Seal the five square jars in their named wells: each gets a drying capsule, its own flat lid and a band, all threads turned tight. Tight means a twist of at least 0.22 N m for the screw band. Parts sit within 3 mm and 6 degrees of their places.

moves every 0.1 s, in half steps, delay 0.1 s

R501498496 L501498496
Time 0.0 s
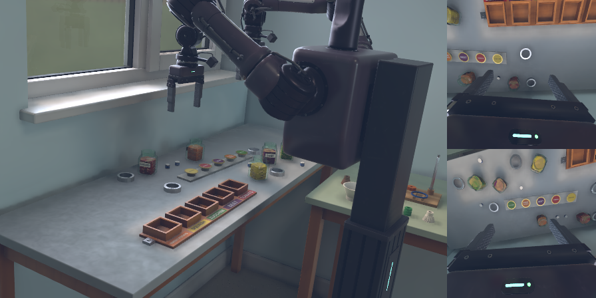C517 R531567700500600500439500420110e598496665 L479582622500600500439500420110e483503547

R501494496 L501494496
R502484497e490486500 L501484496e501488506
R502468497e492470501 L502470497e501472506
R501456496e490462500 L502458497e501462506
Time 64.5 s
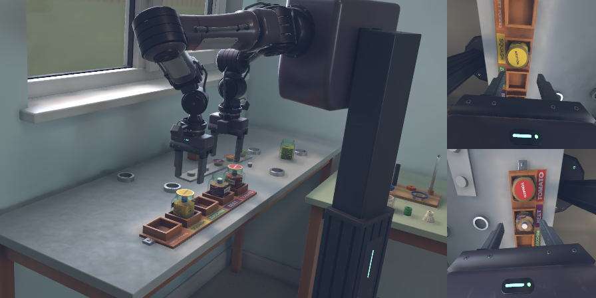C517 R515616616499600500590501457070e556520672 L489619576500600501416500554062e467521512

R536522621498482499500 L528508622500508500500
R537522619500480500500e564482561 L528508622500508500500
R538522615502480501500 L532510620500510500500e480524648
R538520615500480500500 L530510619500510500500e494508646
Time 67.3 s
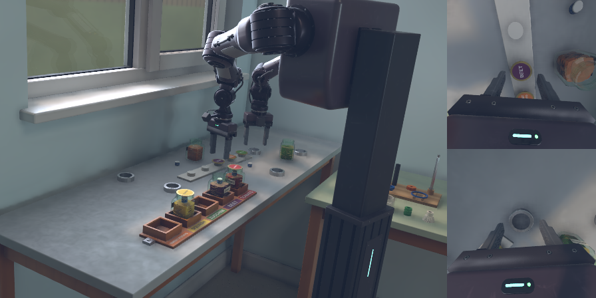C517 R549639737500600500597500523070e597526698 L511637683500600500433500574062e503535616

hold
hold
L500512493
L499524494
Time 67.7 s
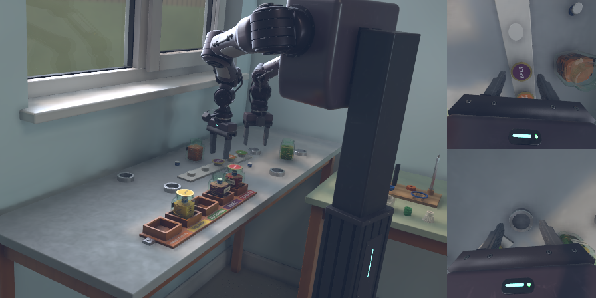C517 R549639737500600500597500523070e597526698 L511638683500600500433500574062e503535616

L499522494
L499516494
L499508494
hold
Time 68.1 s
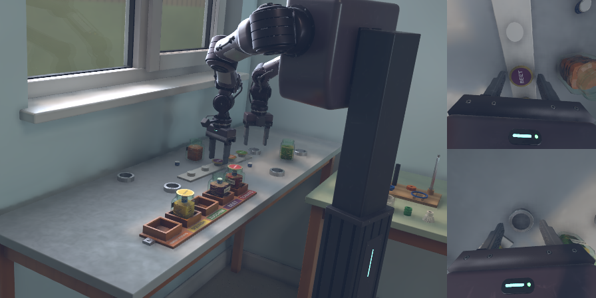C517 R549639737500600500597500523070e597526698 L511642683500600500433500574062e506538617

hold
L499496494500500500482
hold
hold
hold
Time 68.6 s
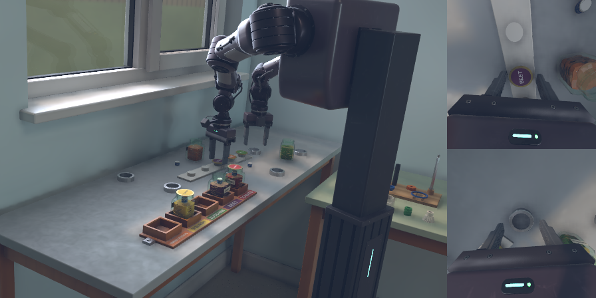C517 R549639737500600500597500523070e597526698 L511642683500600500433500574047e507538617

hold
L500498493502500501496
hold
hold
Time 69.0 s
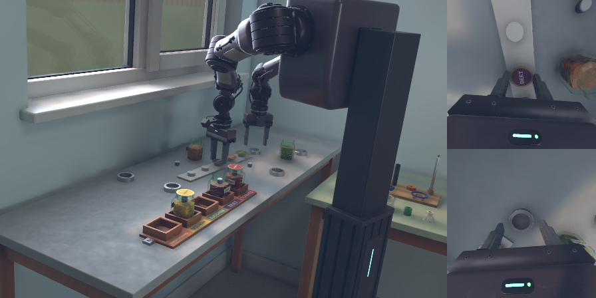C517 R549639737500600500597500523070e597526698 L511642683499600500433499574046e506538616

R501500496 L502496494
R502516497 L502482491
R502532497 L501468486
R501532496 L499456464500496497500
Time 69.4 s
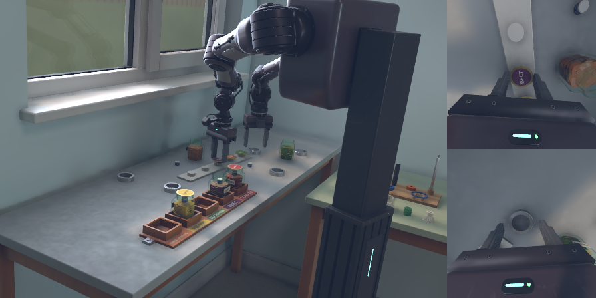C517 R549643737500600500597500523070e596529697 L511639682499600500433499574046e502536615

R500524497500500500500 L499446439500494497500
R501512496 L497450415500492500500
L499464396500488500500
L501470383498488499500
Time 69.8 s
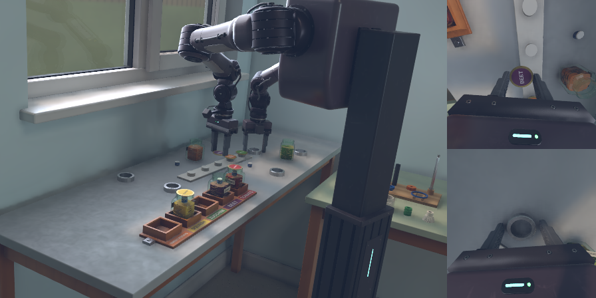C517 R549647737500600500597500523070e594532695 L511629665500600501428499569046e481531603

L501468380498488499500
L501470377498486499500e440480427
L499474376497486500500e448462433
L499482373497486500500e455472428
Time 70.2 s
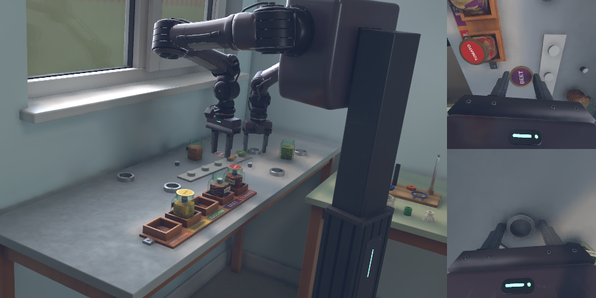C517 R549647737500600500597500523070e594532695 L511623642500600501422499563046e469528590

L500490372498486499500e460490417
L499496373498488499500e467498412
L499500379498488499500e474500412
L501500403500490500500
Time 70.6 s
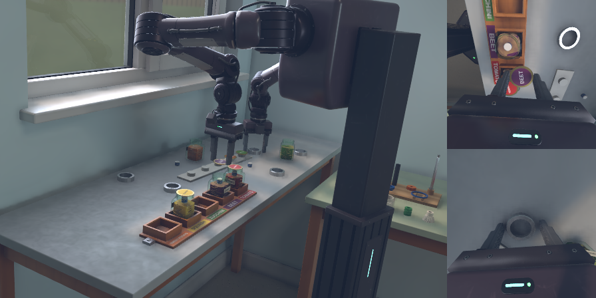C517 R549647737500600500597500523070e594532695 L511621611500600501416500554046e459524566

L501500436499492502500
L501500468
hold
L501500498
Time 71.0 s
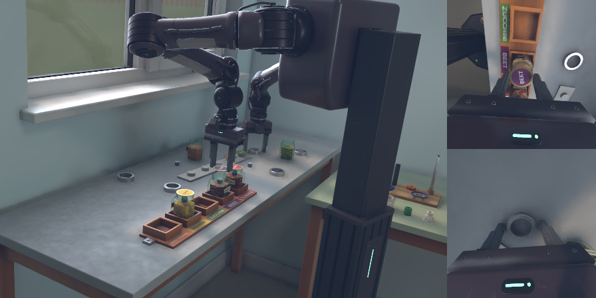C517 R549647737500600500597500523070e594532695 L511621602500600500414500550046e457525560

hold
hold
hold
hold
